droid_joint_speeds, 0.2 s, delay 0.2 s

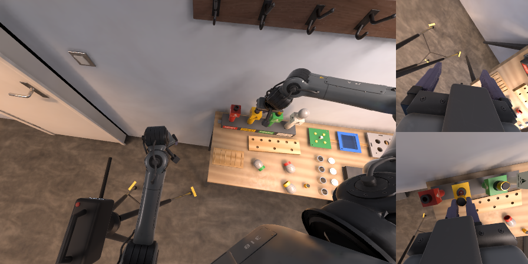R joints 19 81 -46 108 -57 -31 146, 382 -502 246, 22 -19 -96, -65 -76 0, 21. L joints 15 -4 -39 90 12 -100 27, 462 -12 241, 12 0 -99, 0 -100 0, 94. Torso joints 710. Base. Camera 208 -30 967, 31 -19 -93, -53 -85 0

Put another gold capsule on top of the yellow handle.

[0.00, -0.04, -0.01, -0.06, 0.03, -0.01, -0.05, 0.84, 0.00, 0.00, 0.00, 0.00, 0.00, 0.00, 0.00, 0.00, 0.000, 0.000, 0.000, 0.00]
